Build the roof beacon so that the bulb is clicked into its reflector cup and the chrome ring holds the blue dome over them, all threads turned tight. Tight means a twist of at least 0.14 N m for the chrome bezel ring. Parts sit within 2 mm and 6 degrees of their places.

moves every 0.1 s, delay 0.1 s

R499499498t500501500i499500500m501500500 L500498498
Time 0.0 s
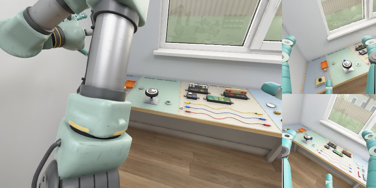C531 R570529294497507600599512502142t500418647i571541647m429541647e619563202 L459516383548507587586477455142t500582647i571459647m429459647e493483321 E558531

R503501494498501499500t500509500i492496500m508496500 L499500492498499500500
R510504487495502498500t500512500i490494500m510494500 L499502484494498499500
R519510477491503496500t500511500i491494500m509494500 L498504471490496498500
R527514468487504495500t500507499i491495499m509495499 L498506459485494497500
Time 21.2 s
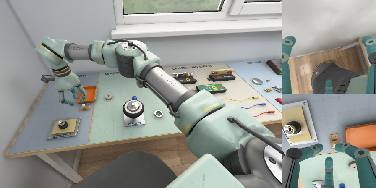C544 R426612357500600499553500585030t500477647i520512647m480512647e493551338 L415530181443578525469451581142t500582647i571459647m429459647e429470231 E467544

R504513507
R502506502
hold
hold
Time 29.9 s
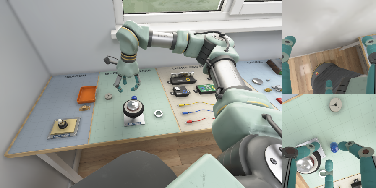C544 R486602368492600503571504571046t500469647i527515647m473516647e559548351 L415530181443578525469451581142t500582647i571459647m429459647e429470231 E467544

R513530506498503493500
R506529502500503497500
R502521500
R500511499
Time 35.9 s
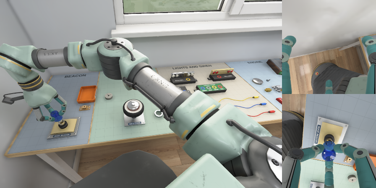C544 R413607331500600500514500599024t500480646i517510646m483510646e484546331 L415529181443578525469451581142t500582647i571459647m429459647e430470231 E467544

R502504500
R502509500t500508496i490495496
R502513500
R501513500
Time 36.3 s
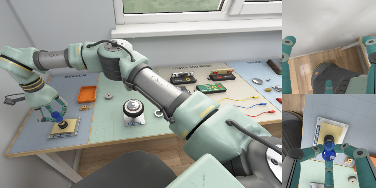C544 R413609331500600500514500599024t500480646i517510646m483510646e484547331 L415529181443578525469451581142t500582647i571459647m429459647e430470231 E467544

R502512500
R502510500
R502509500
R501508500
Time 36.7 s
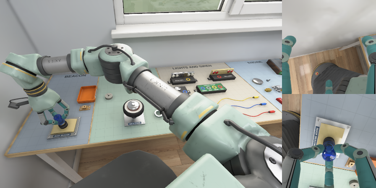C544 R414614331500600500514500599024t500480646i517510646m483510646e484551331 L415529181443578525469451581142t500582647i571459647m429459647e430470231 E467544

R501507500
R501506499
R502504499
hold
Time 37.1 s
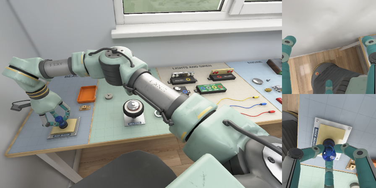C544 R413617331500600500514500599024t500480646i517510646m483510646e484552331 L415529181443578525469451581142t500582647i571459647m429459647e430470231 E467544

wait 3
Rt500506498i493495497m507495497
Rt500502499i497498499m503498499
Rt500499500i501500500m499500500
Rt500498500i502501500m498501500
R501500500t500497500i503502500m497502500
Rt500496500i504502500m497502500
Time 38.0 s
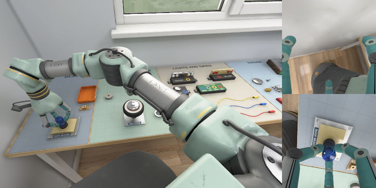C544 R414617331500600500514500599029t500478646i519511646m481511646e484553332 L415529181443578525469451581142t500582647i571459647m429459647e430470231 E467544

Rt500495500i504503500m495503500
Ri504502500
hold
hold
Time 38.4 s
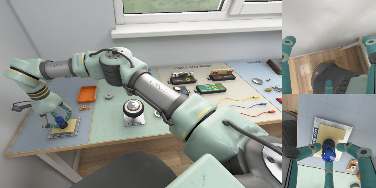C544 R414617331500600500514500599039t500473646i524514646m476514646e484553331 L415529181443578525469451581142t500582647i571459647m429459647e430470231 E467544

R501496500t500495500i504502500m496502500
R501486500t500490500i508505500m492505500
R502472500i507504500
R504456499500499501500
R508446500501499503500m498501500
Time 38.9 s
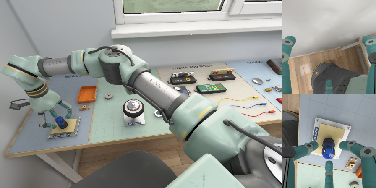C544 R413613331500600500514500599054t500464646i530517646m470518646e484550331 L415529181443578525469451581142t500582647i571459647m429459647e430470231 E467544

R521454502502500507500
R534468505504500511500
R547482508505500515500e565503540
R555489509507500518500
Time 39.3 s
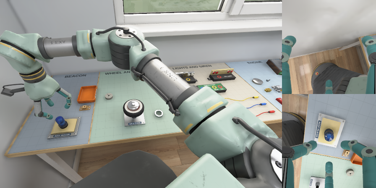C544 R421597333491600504514497599058t500463646i532518646m468519646e500540341 L415530181443578525469451581142t500582647i571459647m429459647e430470232 E467544

R560493508507500520500
R563494507508500521500
R565495507508500520500
R566496507508500520500
